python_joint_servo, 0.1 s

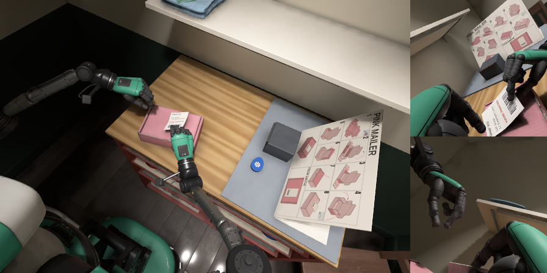R joints 98 51 -121 109 -80 -48 160, 564 -35 961, 66 65 -37, 27 26 93, 0, tips 16 43 123, 17 53 125, 6 45 63, -10 43 56, -22 42 51. L joints 76 50 -57 95 106 -51 -33, 577 82 1009, 17 -38 -91, -37 83 -41, 0, tips 15 -36 124, 16 -58 125, 6 -44 74, -10 -41 66, -22 -39 59. Torso joints 211. Base. Camera 233 -308 1640, 46 19 -87, 48 -88 6
right.servo_j([1.716, 0.895, -2.119, 1.910, -1.391, -0.839, 2.789])
right.gripper.move(0.000)
right.move_thumb(0.016, 0.043, 0.123)
right.move_index(0.017, 0.053, 0.125)
right.move_middle(0.006, 0.045, 0.063)
right.move_ring(-0.010, 0.043, 0.056)
right.move_little(-0.022, 0.042, 0.051)
left.servo_j([1.333, 0.867, -0.990, 1.665, 1.851, -0.896, -0.578])
left.gripper.move(0.000)
left.move_thumb(0.015, -0.036, 0.124)
left.move_index(0.016, -0.058, 0.125)
left.move_middle(0.006, -0.044, 0.074)
left.move_ring(-0.010, -0.041, 0.066)
left.move_little(-0.022, -0.039, 0.059)
torso.move(0.211)
base.move(0.000, 0.000, 0.000)

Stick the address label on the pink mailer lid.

right.servo_j([1.730, 0.920, -2.111, 1.941, -1.337, -0.743, 2.746])
right.move_thumb(0.019, 0.052, 0.120)
right.move_index(0.019, 0.042, 0.120)
right.move_middle(0.006, 0.044, 0.063)
right.move_little(-0.021, 0.041, 0.051)
left.servo_j([1.334, 0.868, -0.989, 1.666, 1.851, -0.897, -0.577])
left.gripper.move(0.001)
left.move_thumb(0.015, -0.035, 0.124)
left.move_index(0.016, -0.058, 0.126)
left.move_middle(0.006, -0.043, 0.074)
left.move_ring(-0.010, -0.040, 0.066)
left.move_little(-0.021, -0.039, 0.060)
